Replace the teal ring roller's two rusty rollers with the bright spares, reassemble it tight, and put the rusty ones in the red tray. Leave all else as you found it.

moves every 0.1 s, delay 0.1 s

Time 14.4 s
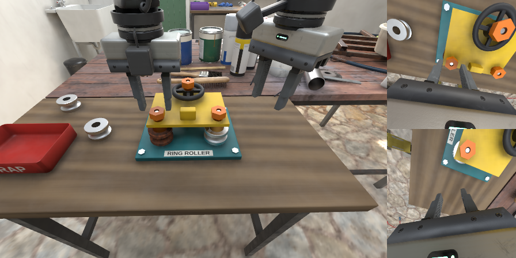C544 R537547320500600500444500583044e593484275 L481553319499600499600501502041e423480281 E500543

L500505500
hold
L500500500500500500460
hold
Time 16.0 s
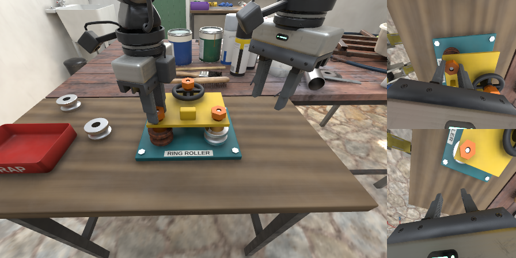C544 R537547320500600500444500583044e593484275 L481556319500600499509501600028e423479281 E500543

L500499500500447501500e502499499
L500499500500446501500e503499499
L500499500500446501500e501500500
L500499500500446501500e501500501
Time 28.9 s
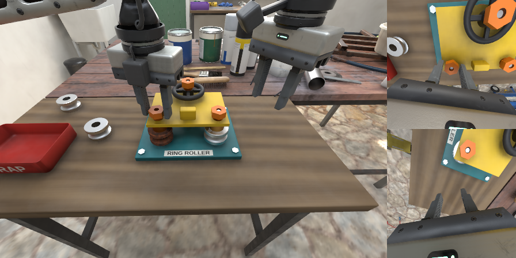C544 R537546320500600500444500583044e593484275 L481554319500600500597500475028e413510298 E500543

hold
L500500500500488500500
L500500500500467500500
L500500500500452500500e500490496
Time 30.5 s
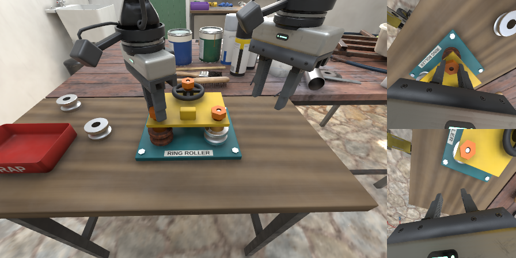C544 R537547320500600500444500583044e593484275 L481554319500600500427500568028e415495291 E500543

L501500501500447500500e505486493
L501500501500447500500
L501500501500447500500
L501500501500448500500
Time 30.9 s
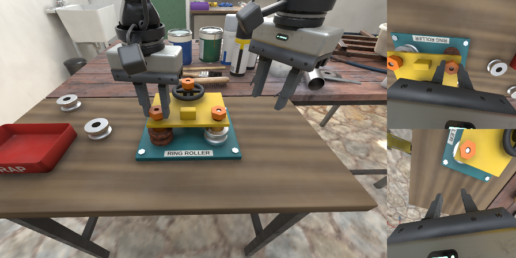C544 R537547320500600500444500583044e593484275 L481554319500600500400500494028e417490288 E500543

L500500501500448500500e508485491
L500500501500447500500
L500500501500447500500
L500500500500447500500
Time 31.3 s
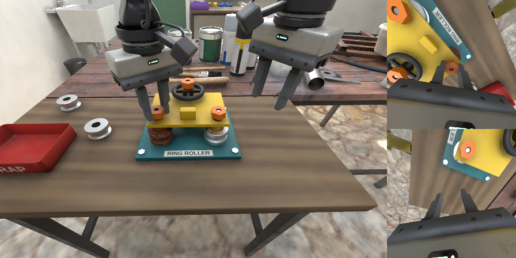C544 R537547320500600500444500583044e593484275 L481554319500600500435500424028e420483284 E500543

L500500500500447500500
L500500500500447500500e514484488
L500500500500447500500
L500500500500460500500
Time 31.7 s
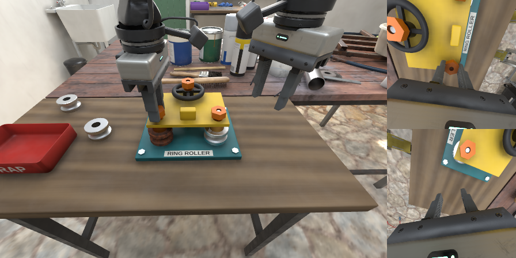C544 R537547320500600500444500583044e593484275 L481554319500600500510500401028e426477279 E500543

L500500500500481500500
hold
hold
hold
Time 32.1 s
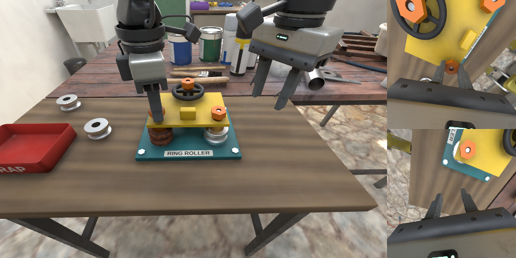C544 R537547320500600500444500583044e593484275 L481554319500600500527500404028e427476278 E500543

hold
hold
L500501500
hold
hold
L500501500500500500510
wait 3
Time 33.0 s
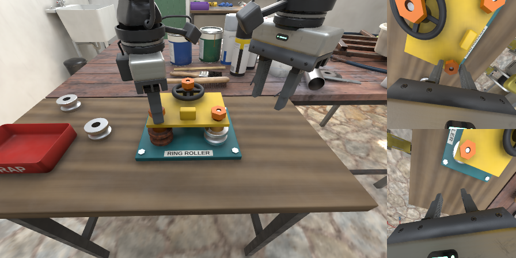C544 R537547320500600500444500583044e593484275 L481555319500600500527500404038e427476278 E500543

L500500500500511500500
L500500500500532500500
L500500500500545500500
L500500500500549500500
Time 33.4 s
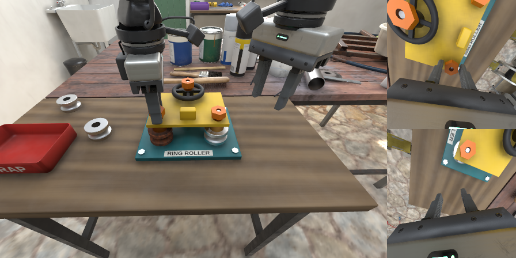C544 R537547320500600500444500583044e593484275 L481555319500600500495500400038e424479281 E500543

L500500500500550500500
L500500500500550500500
L500500500500550500500
L500500500500550500500e493512508
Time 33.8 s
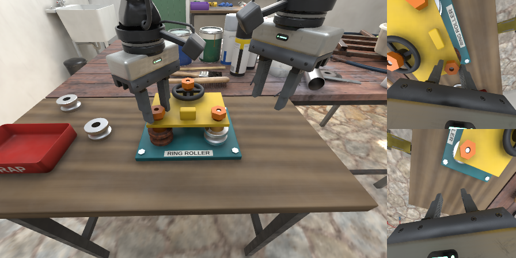C544 R537547320500600500444500583044e593484275 L481555319500600500428500431038e419486285 E500543

L500500500500549500500
L500500500500549500500
L500500500500550500500
L500500500500550500500e496511506
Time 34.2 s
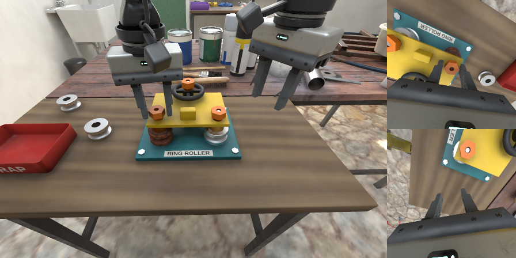C544 R537547320500600500444500583044e593484275 L481555319500600500400500500038e416491289 E500543

L500501500500550500500
L500500500500550500500
L500500500500550500500
L500500500500549500500e498510505
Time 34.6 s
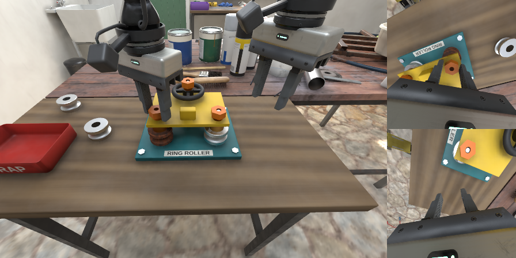C544 R537547320500600500444500583044e593484275 L481554319500600500428500569038e414497292 E500543

L500500500500549500500
L500500500500550500500
L500501500500550500500e498510505
L500500500499550500500
